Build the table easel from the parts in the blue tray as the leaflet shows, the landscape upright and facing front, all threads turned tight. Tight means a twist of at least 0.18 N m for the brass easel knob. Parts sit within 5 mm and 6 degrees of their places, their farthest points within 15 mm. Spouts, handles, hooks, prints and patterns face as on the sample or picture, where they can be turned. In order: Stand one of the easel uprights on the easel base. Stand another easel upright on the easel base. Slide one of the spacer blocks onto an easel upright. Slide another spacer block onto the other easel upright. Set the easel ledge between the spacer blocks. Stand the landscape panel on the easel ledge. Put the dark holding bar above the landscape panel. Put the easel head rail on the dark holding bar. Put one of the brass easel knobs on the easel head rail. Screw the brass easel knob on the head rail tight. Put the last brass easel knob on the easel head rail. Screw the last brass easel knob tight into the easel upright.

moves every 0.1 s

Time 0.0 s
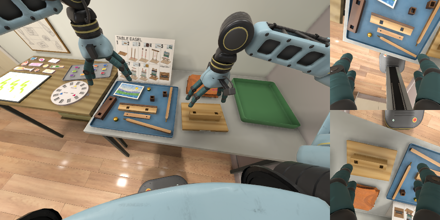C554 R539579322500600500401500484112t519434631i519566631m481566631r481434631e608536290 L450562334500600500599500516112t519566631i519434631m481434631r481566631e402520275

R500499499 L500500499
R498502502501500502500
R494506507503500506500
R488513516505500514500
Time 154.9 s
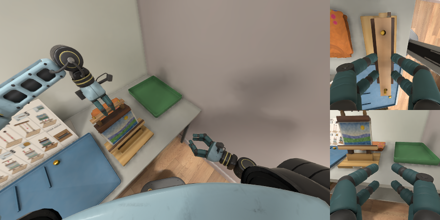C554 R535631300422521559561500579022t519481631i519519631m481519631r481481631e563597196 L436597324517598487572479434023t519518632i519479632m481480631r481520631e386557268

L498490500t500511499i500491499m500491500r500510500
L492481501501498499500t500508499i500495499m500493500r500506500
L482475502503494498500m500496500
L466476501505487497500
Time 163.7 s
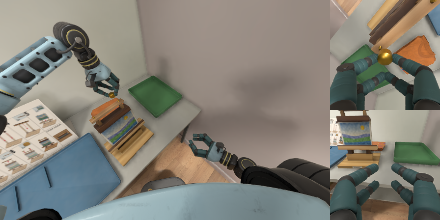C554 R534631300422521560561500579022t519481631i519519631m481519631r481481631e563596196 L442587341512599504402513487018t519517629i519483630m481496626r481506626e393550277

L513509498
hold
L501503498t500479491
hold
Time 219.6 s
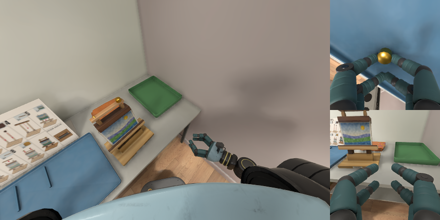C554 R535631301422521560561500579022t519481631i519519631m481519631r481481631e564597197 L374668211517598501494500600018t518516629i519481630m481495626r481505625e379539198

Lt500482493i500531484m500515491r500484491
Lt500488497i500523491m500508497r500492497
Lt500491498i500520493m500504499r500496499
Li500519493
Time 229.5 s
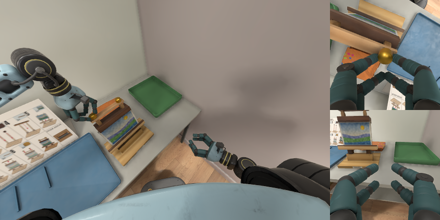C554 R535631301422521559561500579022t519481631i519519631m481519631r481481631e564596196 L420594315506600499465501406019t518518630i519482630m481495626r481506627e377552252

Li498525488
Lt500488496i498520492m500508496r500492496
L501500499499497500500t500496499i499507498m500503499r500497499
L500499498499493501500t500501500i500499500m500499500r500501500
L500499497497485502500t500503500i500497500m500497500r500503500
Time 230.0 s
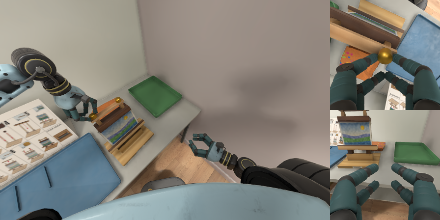C554 R535631301422521559561500579022t519481631i519519631m481519631r481481631e564596196 L420594315506600498470500405023t518519631i519480631m481493627r481507627e377552252

L500499495495475503500t500505500i500496500m500495500r500505500
L501499493490459502500t500507500i500494500m500488502r500512502
L501498491487445499500t500504500i500494500m500486503r500514503
L502497490486435497500i500498500m500488503r500512503e499498498
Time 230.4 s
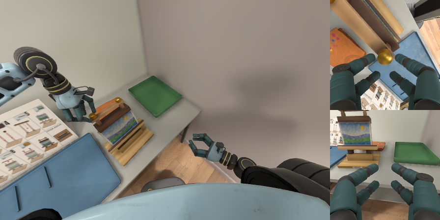C554 R534631301422521559561500579022t519481631i519519631m481519631r481481631e564596196 L420594312508599489521488403035t518525631i519474631m481481629r481519629e377552254

L504497490487432497500m500492502r500508502e497496493
L506497490488431501500
L508496491488432505500
L510496493488432508500
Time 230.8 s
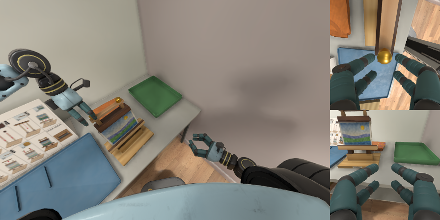C554 R535631301422521559561500579022t519481631i519519631m481519631r481481631e564596196 L422593309517597485585478453034t518525631i519475631m481476631r481524631e376551252

L511497496488432509500
L512497499488432510500
L512498501488432510500
L511498503488432510500e502496508
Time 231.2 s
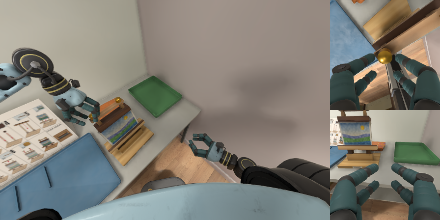C554 R535631301422521559561500579022t519481631i519519631m481519631r481481631e564596196 L426592309518597486593488534034t518525631i519475631m481476631r481524631e377551253

L510499504488433510500e503495509
L509499506488433510500e504495509
L507499508488433510500e504496510
Re500499501 L505500509488432510500e504496509
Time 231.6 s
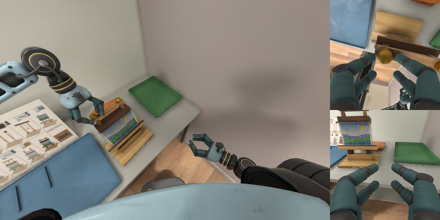C554 R535632301422521559561500579022t519481631i519519631m481519631r481481631e564597196 L428593312518597485539507592034t518525631i519475631m481476631r481524631e378550256

L503501510488432510500e505497509
L501501510488432510500e504498508
L499501510488432510500e503498506
L496501508488432510500e503496505
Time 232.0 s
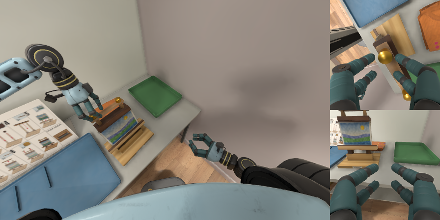C554 R535631301422521559561500579022t519481631i519519631m481519631r481481631e564597196 L428592316518597486458521588034t518525631i519475631m481476631r481524631e379549258

L494502507488433510500e501496502
L493502505488433510500e501495501
L492502504488433510500e499497498
L491502502488432510500
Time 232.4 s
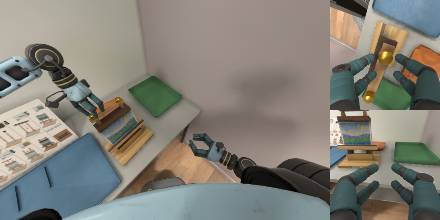C554 R535631301422521559561500579022t519481631i519519631m481519631r481481631e564596196 L426593318518597486406521526034t518525631i519475631m481476631r481524631e380547259

L490501500488432510500
L490502497488432510500
L491502495489436509500
L494501496492456507500
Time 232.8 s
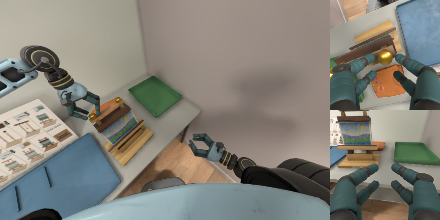C554 R535631301422521559561500579022t519481631i519519631m481519631r481481631e564596196 L422594317518597486415508448034t518525631i519475631m481476631r481524631e379547257

L497500497496477504500
hold
hold
hold
Lt500495500i500504500m500504500r500496500
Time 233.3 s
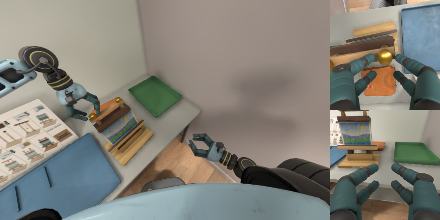C554 R535631301422521559561500579022t519481631i519519631m481519631r481481631e564596196 L421594317517597486422505438034t518525631i519475631m481476631r481524631e378547256

L501499499t500491500
Lt500496500i500504500
Lt500496500i500504500m500504500r500496500
Lt500502500i500504500
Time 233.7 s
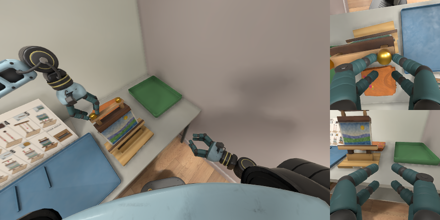C554 R535631301422521559561500579022t519481631i519519631m481519631r481481631e564596196 L421594317517597486421505438024t518519631i519479631m481480631r481520631e378547256

Li500499500m500504500r500496500
Lt500494498i500508497m500507498r500493498
Lt500481493i500526488m500524489r500476489
Lt500472486i500540476m500536477r500464477
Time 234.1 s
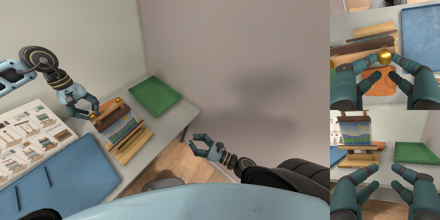C554 R535631301422521559561500579022t519481631i519519631m481519631r481481631e564596196 L421594317517597486421505438021t518518630i519481630m481490628r481510628e378547256

Lt500471484i500542472m500532476r500468476
L502499499501504499500t500473486i500541474m500525482r500475482
L505498501504524496500t500475488i500538477m500523485r500477485
L508498502508546493500t500476489i500537479m500521486r500478486
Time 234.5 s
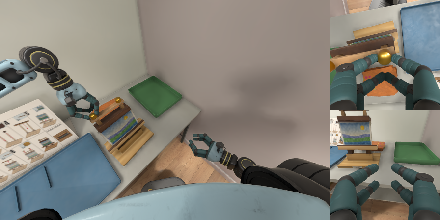C554 R535631301422521559561500579022t519481631i519519631m481519631r481481631e564596196 L422594317518597486417507445019t518517630i519481630m481495626r481505626e379547257

L510498502511562491500t500477489i500536480m500521487r500479487e503500506
L511497500512568490500t500477490i500535481m500520488r500480488e503499506
L512497498513570490500t500478490m500519488r500481488
L512496496513571490500t500479491i500534483m500518489r500481489
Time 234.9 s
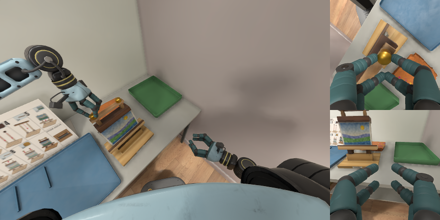C554 R535632300422521559561500579022t519481631i519519631m481519631r481481631e564596196 L425594318518597486404521521019t518517630i519481630m481495626r481505626e380547259

L511496493513570490500i500533483r500482489
L509497491513570490500t500480491i500532484m500517490r500483490
L507497490513570490500t500480492i500531485m500516491r500484491
L505496489513570490500t500481492i500530485m500515491r500485491
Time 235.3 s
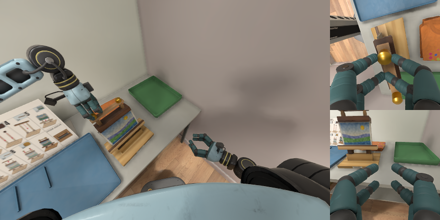C554 R535632300422521559561500579022t519481631i519519631m481519631r481481631e564596196 L428593316518597486457520588019t518517630i519481630m481495626r481505626e379549258

L502497488513570490500m500515492r500485492e497500492
L500497488513570490500t500482492i500529486m500514492r500486492
L497498488513570490500t500482493
L496498489512570490500
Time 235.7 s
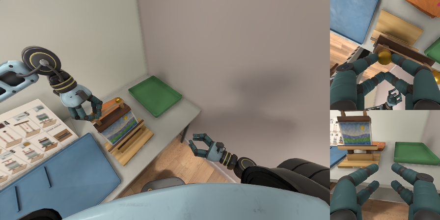C554 R535631300422521559561500579022t519481631i519519631m481519631r481481631e564596196 L428592312518597486540506591020t518517630i519481630m481495626r481505626e378549255

L493499490512570490500i500528487m500513493r500487493
L492500492513570490500t500482493
L491500494513570490500t500483493i500527487m500512493r500488493
L490501496513570490500i500526488m500512494r500488494e497501493
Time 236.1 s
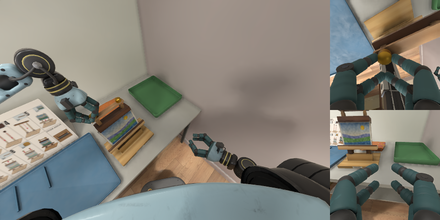C554 R535631301422521559561500579022t519481631i519519631m481519631r481481631e564596196 L426593309518597486595487530020t518517630i519481630m481495626r481505626e377551252

L490501499513570490500r500489494e498499495
L490501501513570490500
L491502504513570490500
L492502505513571490500
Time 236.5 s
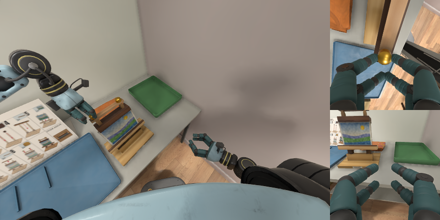C554 R535631301422521559561500579022t519481631i519519631m481519631r481481631e564596196 L422593310518597486582477447020t518517630i519481630m481495627r481506626e376551251

L494502507513571490500t500484494i500525489m500511494
L496501509513570490500
L498501510513570490500
L500501510512566491500
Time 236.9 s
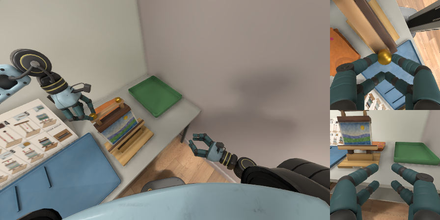C554 R535631301422521559561500579022t519481631i519519631m481519631r481481631e564596196 L420594313518597486510484402020t518517630i519481630m481494627r481506626e377553253

L501500506509547493500m500510495r500490495e503500507
Le501497503
L501499500502508499500
L501499499
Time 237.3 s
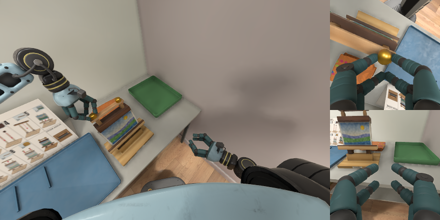C554 R535631300422521559561500579022t519481631i519519631m481519631r481481631e564596196 L420594315518597486469492405020t518517630i519481631m481494627r481506627e378553254

hold
L501500499t500488496i500519493m500507496r500493496
L501500498499497500500t500496499i500506498m500503499r500497499
L501500498499493501500t500501500i500499500m500499500r500501500
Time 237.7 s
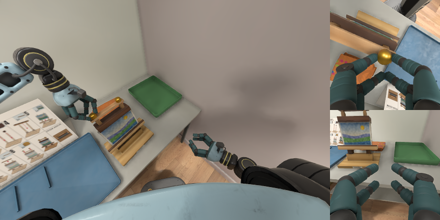C554 R535631301422521559561500579022t519481631i519519631m481519631r481481631e564596196 L420594315518597486470492405021t518518630i519480631m481494627r481506627e378553255

L500499496497485502500t500503500i500497500m500497500r500503500
L500499495496475504500t500505500i500496500m500495500r500505500
L501498492493459506500t500507500i500493500m500487502r500512502
L502497491490445508500t500504500i500495500m500486503r500514503
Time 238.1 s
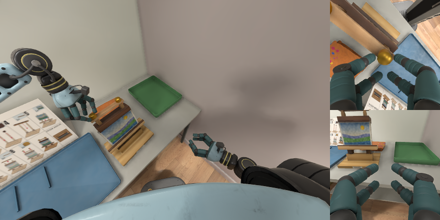C554 R535631301422521559561500579022t519481631i519519631m481519631r481481631e564596196 L420594313518597486505485401033t518524631i519475631m481485628r481514628e377552253

L503496490488436510500i500499500m500488503r500512503
L505496490488433510500r500508502
L507496491488432510500m500496501
L509496492488432510500e499493499
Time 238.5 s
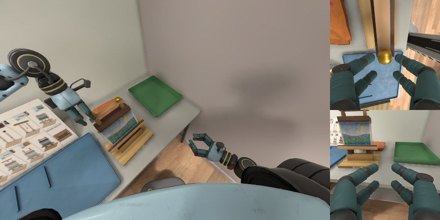C554 R535631301422521559561500579022t519481631i519519631m481519631r481481631e564596196 L421593310517597486576478439034t518525631i519474631m481476630r481524630e376552252

L510496494488432510500m500498501
L511497496488432510500
L512498499488432510500
L512498501488432510500
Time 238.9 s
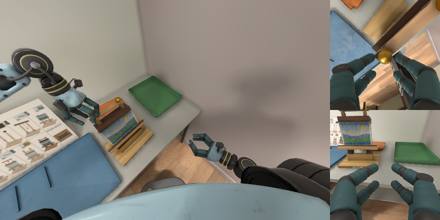C554 R535631301422521559561500579022t519481631i519519631m481519631r481481631e564596196 L425592309517598486597486518034t518525631i519474631m481475631r481524631e377550252

L511498503488432510500
L510498505488432510500t500500501
L509499507488431510500
Re499500500 L507500509488431510500e504495509
